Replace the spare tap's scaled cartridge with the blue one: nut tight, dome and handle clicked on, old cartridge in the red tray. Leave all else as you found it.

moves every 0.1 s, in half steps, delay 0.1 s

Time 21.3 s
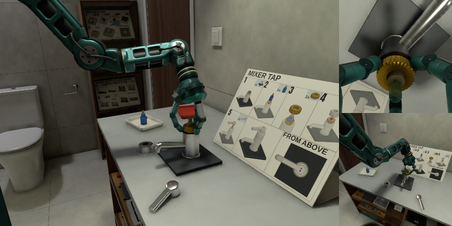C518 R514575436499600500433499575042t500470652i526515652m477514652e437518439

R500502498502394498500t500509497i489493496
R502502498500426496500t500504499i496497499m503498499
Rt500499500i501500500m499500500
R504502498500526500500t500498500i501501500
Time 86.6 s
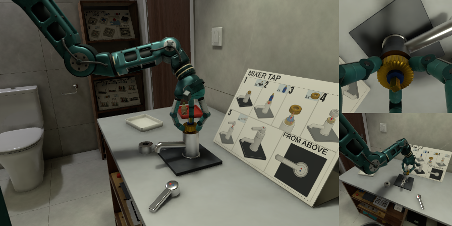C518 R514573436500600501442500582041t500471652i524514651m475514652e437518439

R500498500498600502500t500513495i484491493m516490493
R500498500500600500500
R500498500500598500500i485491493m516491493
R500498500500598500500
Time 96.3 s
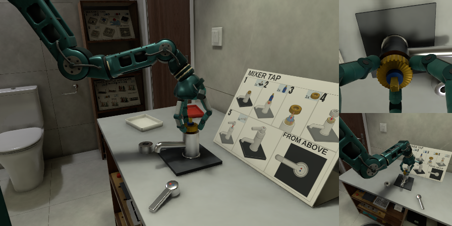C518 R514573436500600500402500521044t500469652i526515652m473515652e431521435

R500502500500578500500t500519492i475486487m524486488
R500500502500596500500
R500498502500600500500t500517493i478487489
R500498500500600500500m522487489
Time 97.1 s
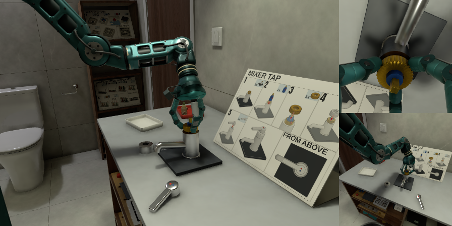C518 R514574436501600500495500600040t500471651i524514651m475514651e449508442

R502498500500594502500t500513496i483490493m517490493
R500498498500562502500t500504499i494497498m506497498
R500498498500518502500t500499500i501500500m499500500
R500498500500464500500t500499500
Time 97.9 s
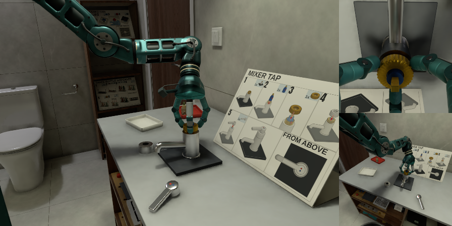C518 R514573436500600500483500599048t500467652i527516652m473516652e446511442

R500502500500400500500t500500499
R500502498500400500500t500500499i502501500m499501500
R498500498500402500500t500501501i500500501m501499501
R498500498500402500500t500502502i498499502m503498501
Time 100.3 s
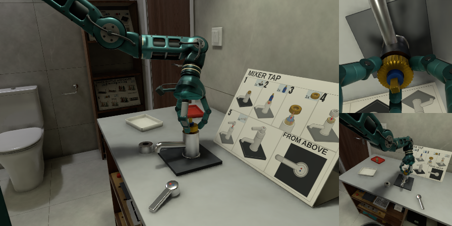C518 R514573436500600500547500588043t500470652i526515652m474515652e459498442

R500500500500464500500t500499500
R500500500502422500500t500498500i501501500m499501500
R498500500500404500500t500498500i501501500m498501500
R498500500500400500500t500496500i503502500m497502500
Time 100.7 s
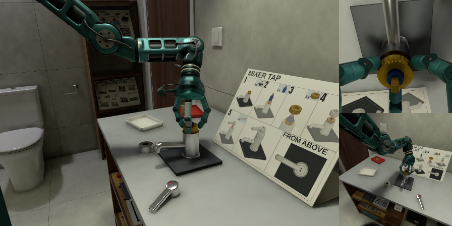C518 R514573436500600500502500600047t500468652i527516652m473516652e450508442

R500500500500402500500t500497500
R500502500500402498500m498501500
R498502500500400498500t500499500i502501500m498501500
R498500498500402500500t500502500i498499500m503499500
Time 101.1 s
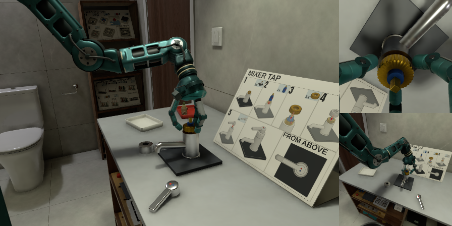C518 R514574436500600500433500574053t500465652i530517652m470517653e437518439

R500500498500402500500t500505500i496498500m504497500
R500500500500408500500
R500500498500440498500t500501500i499500500m501499500
R500500498502482498500t500506498i492495497m508495497
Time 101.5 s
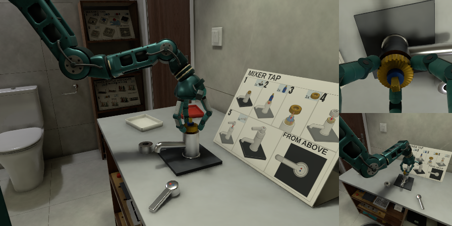C518 R514573436500600499402500521046t500469652i527516652m473515653e431521435

R498502500502536500500t500513495i484491493m517490493
R498502500500578502500t500517493i478487489m522487489
R500500500500596502500i480488491
R500500500498600500500i481489491m520488490
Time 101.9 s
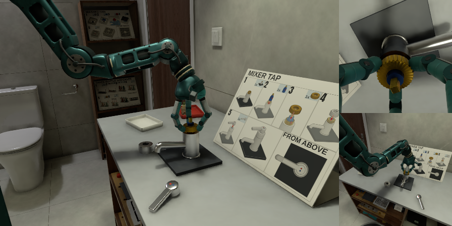C518 R514574436500600501422499562041t500471651i525514651m476514652e435519438

R500498500498600500500t500515494
R500498500500600500500
R500498500500600500500
R500498500498598500500
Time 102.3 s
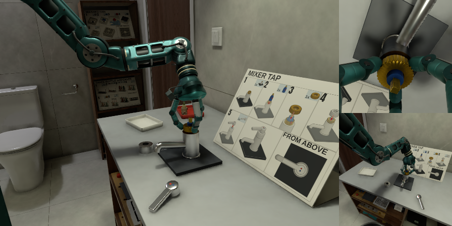C518 R514574436500600500495500600041t500471651i525514651m476514652e446511442

R500498500500598500500
R500498500500594500500t500512496i485491494m515491493
R498498500500560502500t500504499i495497498m505497498
R498498500500518502500t500499500i501500500m499500500
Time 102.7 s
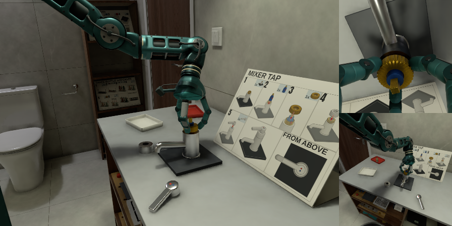C518 R514574436500600500547500588042t500470652i525515651m475515652e459499442

R500498500500464500500t500499500
R500500500500422500500t500498500i501501500m499501500
R498500500500404500500t500498500i501501500m498501500
R498500500500400500500t500497500i502501500m498501500
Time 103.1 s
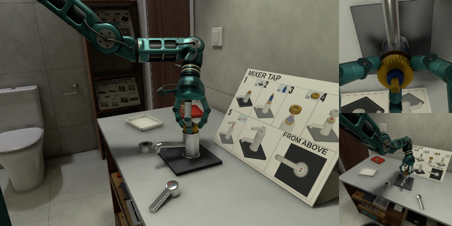C518 R514573436500600500493500600047t500468652i527516652m473516652e450508442

R498500500500400500500t500499500
R500500500500400498500m498501500
R500502498500402498500t500499500i502501500m497502500
R498502498500402500500t500501501i499499501m502499501
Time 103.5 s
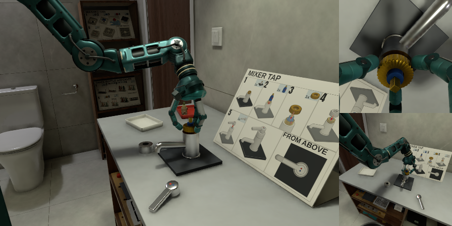C518 R514574436500600500433500574051t500467652i529517652m471517652e437518439

R498500498500402500500t500503501i497498501
R500500500500408500500t500504500m504498500
R502500498500440498500i497498499m504498499
R500500498502482498500t500510497i489493496m512493495
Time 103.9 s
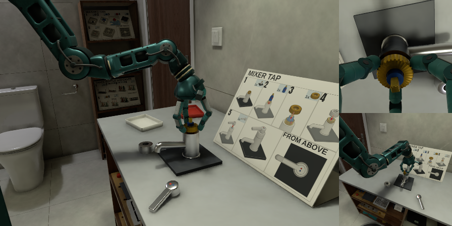C518 R514573436500600499402500521045t500469652i527515653m473515653e431521435

R498500500502536500500t500514495i482490492m519489492
R498500500500578502500t500514495m519489492
R500500500500596502500t500512496i485491494m517490493
R500500500500600500500t500511496i487492495m515491494
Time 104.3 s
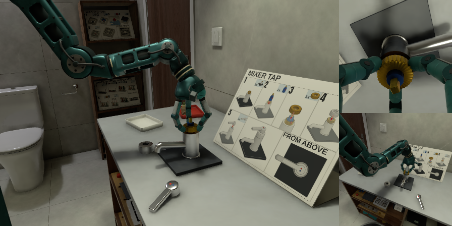C518 R514574436500600501422499562041t500471652i525514652m475514652e435519438

R500498500498600500500t500510496i488493495m514492494
R500498500498600500500t500509497i489494496m513492495
R500500500500598500500m512493495
R500498500500598500500
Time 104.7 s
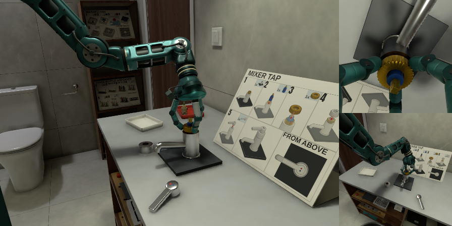C518 R514574436500600500485500599042t500471652i525514652m475515652e446511442

R500498500500600500500i490494496
R500498500500592502500t500506498i492495497m509494497
R500498500500560502500t500502499i497498499m503498499
R500500500500518500500t500499500i501500500m499500500
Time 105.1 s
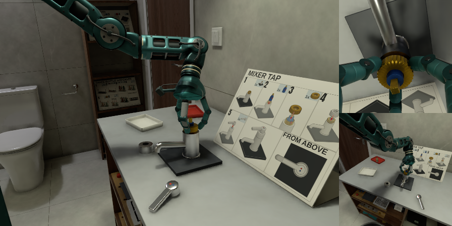C518 R514574436500600500546500589042t500470652i525515652m474515652e459499442

R500500500500464500500t500499500
R500500500500422500500t500498500i501501500m498501500
R498500500500404500500t500498500i502501500m498501500
R498500500500400500500t500496500i503502500m497502500
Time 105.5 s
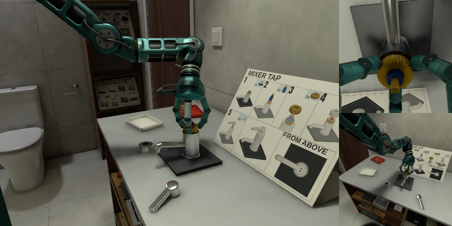C518 R514574436500600500492500600048t500467652i528516652m472516653e450508442

R500500500500400500500t500498500m497502500
R500500500500402500500t500498500i502501500
R498502498500402498500i502501500
R498502498500400498500t500502500i498499500m503498500
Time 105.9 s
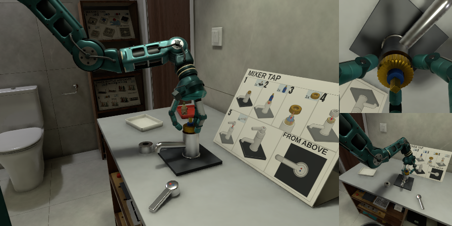C518 R514574436500600500433500574053t500465652i530517652m470518653e437517439

R498500500500400500500t500504500i496498500m505497500
R500500500500408500500t500504500
R502500498500442498500t500504500i497498500
R500500498502476498500t500507498i491495497m509495497
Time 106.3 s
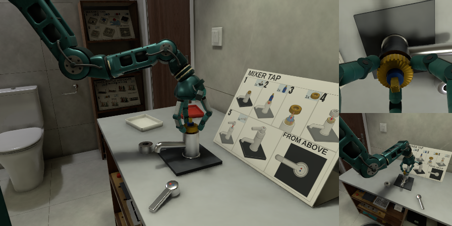C518 R514574436500600499402500521045t500469652i527516652m474515653e431521435

Rt500515495i481489492m520489491
Rt500518492i476486487m525485486
Rt500515494i479488490m521488489
Rt500512495i482490492m518490491
Rt500511496i484491493m516490493
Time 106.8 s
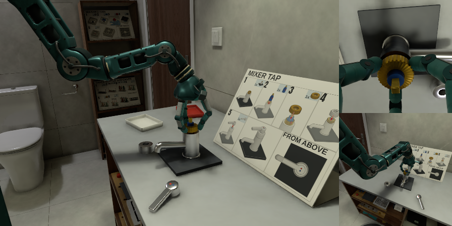C518 R514574436501600500402500519041t500471651i525514652m475514652e430521435

Rt500510496m516491493
R500498500500522502500i486492494m515491493
R498500500500562502500
R498500500498590500500
R498498500498598500500t500511496i485491493m516491493
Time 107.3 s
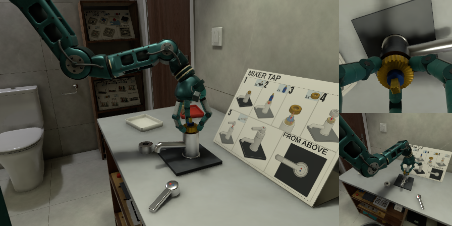C518 R514574436500600500417500555041t500471651i525514652m475514652e434519438

R498498500500600500500
R500498500500600500500t500512496i484491493m517490492
R500498500498598500500
R500498500498598500500
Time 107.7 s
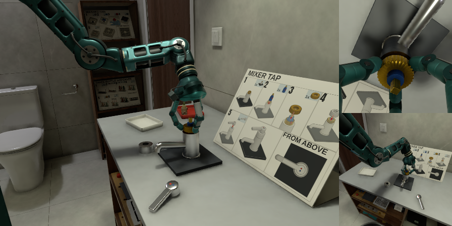C518 R514574436500600500477500597041t500472651i525514652m475514652e445512442

R500498500500598500500t500511496
R500498500500600500500
R500498500500578500500t500506498i492495497m508495497
R498498500500540500500t500501500i499500500m500500501
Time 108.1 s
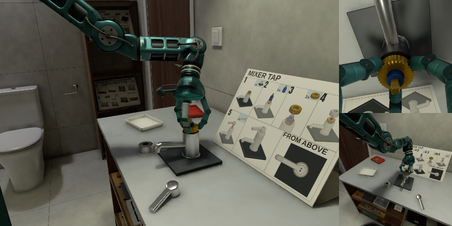C518 R514574436500600500546500589042t500471652i526515652m475515652e458500442

R500498500500490500500t500499500i501500500m499500500
R500500502502440502500t500498500i501501500m499501500
R498500502500410502500t500498499i501501499m499501499
R498500500500400500500t500498500i502501500m498501500
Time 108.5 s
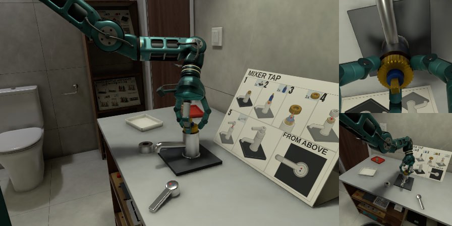C518 R514574436499600500511500599046t500469652i527516652m473516652e452506442

R500500500500398498500t500497500i502501500m497501500
R500500500500398498500t500498500i502501500
R498500498500400500500i502501500m497501500
R498502498500400500500t500499501
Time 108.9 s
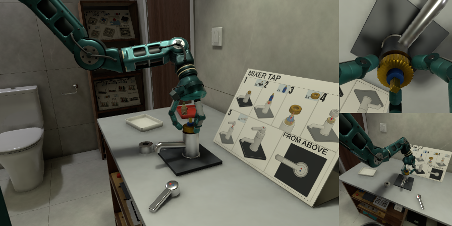C518 R514574436499600500432499573052t500466652i529517652m470517652e438517440

R498502498500400500500t500504501i497498501m504498500
R500500498500398500500t500509501i492496501
R502500498500420498500t500505500i497498500
R500500500500460498500t500499500i495497500m504498500
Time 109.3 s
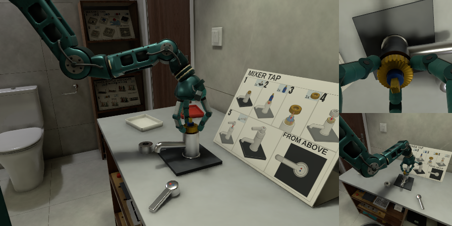C518 R514574436500600499402500518045t500470653i526515653m473516653e431521435

R498500500502488500500t500507497i491495496m508495497
Rt500520492i476486488m522487489
R500500500500500500500t500531485i465480477m534480478
Rt500532483i462478474m536479475
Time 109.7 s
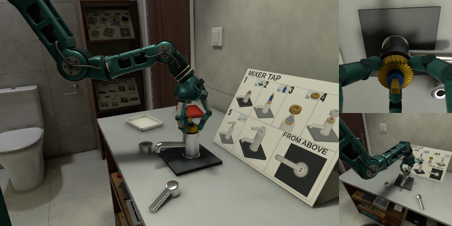C518 R514574436500600500401500515040t500473652i525514652m475514652e431521435

Rt500530484i463479475m536479476
R498498500500514500500t500529485i464479476m535480477
R498498500500542500500
R498498500500560500500
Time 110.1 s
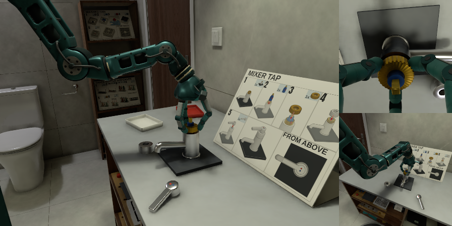C518 R514574436500600500404500529040t500473652i525514652m475514652e431521436

R498498502500566500500
R498498502500560500500
R498498502500548500500
R498498502500538500500
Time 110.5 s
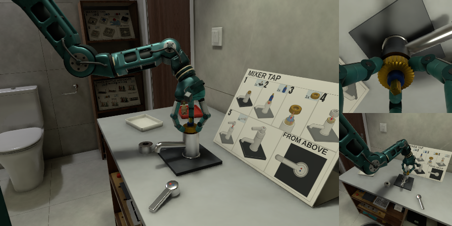C518 R514574436500600500425500567040t500473652i525514652m475514652e435519438

R498498502498534500500
R498498502498534500500
R498498502500536500500
R498498502500536500500
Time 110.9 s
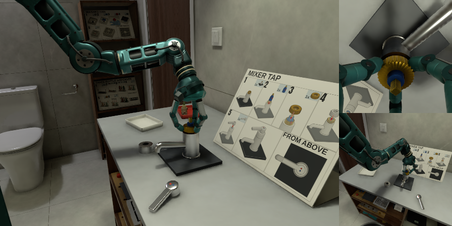C518 R514574436500600500448500586040t500473652i525514652m475514652e439516440

R500498502500534500500i463480476m535481477
R500498502500534500500i463480476m535481477
R500498502500536500500i463481476m535481477
R500498502500536500500i463481476m536481477
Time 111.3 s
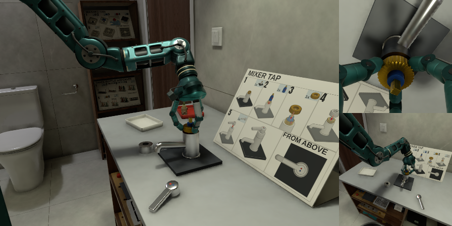C518 R514574436500600500472500596040t500473652i525514652m475514651e443513441

R500498502500534500500i463481476m536481477
R500498500500536500500i463480475m536481477
R498498500500536500500i463480475m535481477
R498498500500536500500i462480476m535482478
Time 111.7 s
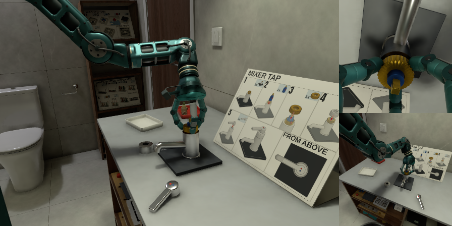C518 R514574436500600500494500600040t500472652i525514652m476514651e448510442

R498498500500536500500i463481476m535482478
R498498500500538500500i463481476m535482478
R498498500500538500500i463481476m534482478
R496498500500532500500i463481476m534483478
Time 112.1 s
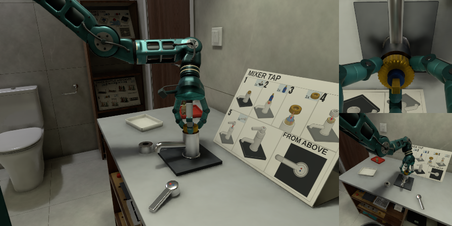C518 R514574436500600500519500598040t500472652i525515652m476514651e453505443

R496498500500524500500i462481476m534483478
R500498500500494500500i463481476m535482478
R502498500500486500500i464482477m536482478
Ri464482477m535482478
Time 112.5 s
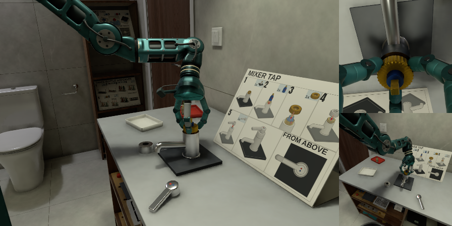C518 R514574436500600500520500598040t500472652i524514652m475514652e453505443

Ri464482477m536482478
Ri464482477m536482478
R502498500500500500500t500519492i477488488m523488489
R502498500500496500500t500503499i496498499m504498499
Rt500499500i501500500m499500500
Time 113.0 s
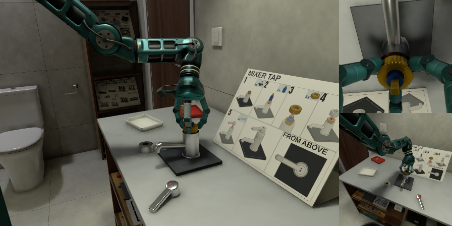C518 R514574436500600500519500598041t500471652i524514652m475515652e453505443

Rt500499500
Rt500499500i501501500m499501500
Rt500498500i501501500m498501500
R500494500t500493500i507504500m493504500
R500476500t500492500i508504500m494503501
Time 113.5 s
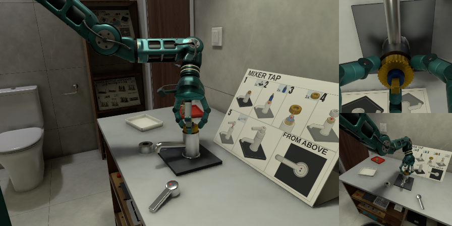C518 R514573436501600500519500598050t500467652i528516653m471517652e453505443

R496456500500498500500t500495500i506503500m496502500
R489438505500494500500i502501500
R476440515500486502500t500496500i503502500m496502500
R455466525500474502500t500495500i504502500m495503500
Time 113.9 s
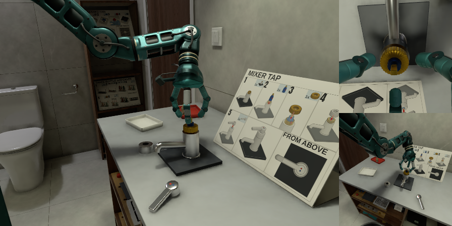C518 R512561437501600500514500599061t500461652i534520653m467519652e449508443

R439494531500466502500
R435508533500464502500
R437514533500464500500
R439522533500462500500
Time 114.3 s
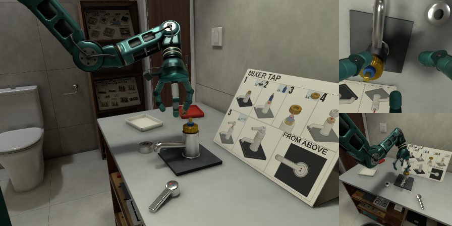C518 R497562445501600500484500599070t500457652i537521653m463522652e434519444

R439532533500462502500
R441542533500464502500
R443548531500464500500
R443550527500464500500
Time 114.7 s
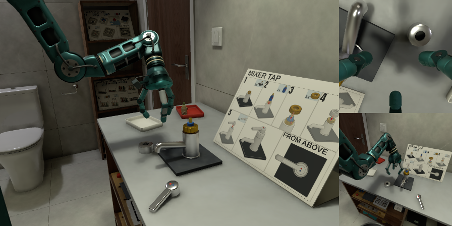C518 R486570451500600499460501592070t500457652i537522653m463522652e419525443

R444556524502466500500
R454570519502472500500
R467574512500480500500
R485560506500490500500
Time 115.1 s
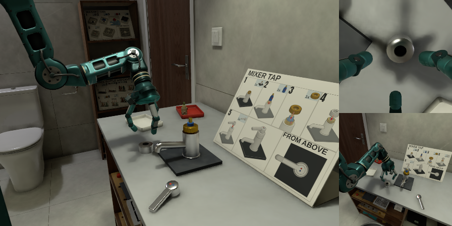C518 R475584455500600499442500581070t500457652i537522653m463522652e407528440

R496538502
R500518500
hold
hold
